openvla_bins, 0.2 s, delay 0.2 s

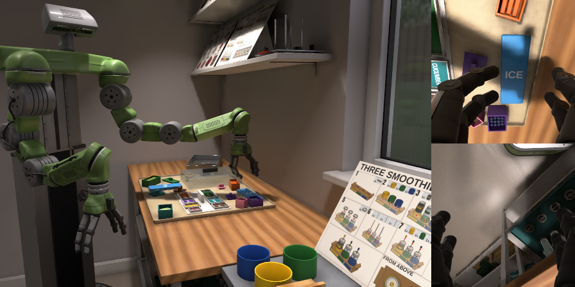R -345 291 1011, 1 99 16, 46 -15 88, 126, tips 18 -74 147, 18 74 147, -18 74 147, -18 -74 147. L 117 139 1485, 5 98 17, 93 -11 35, 65, tips 18 68 147, 18 -13 147, -18 -13 147, -18 66 146. Base. Camera 480, -1 -99 -16

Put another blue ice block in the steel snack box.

128 128 128 128 128 128 255 128 128 128 128 128 128 128 128 128 128 128 128 128 133 129 128 128 128 131 128 128 128 128 128 128 128 128 128 128 128 128 128 128 128
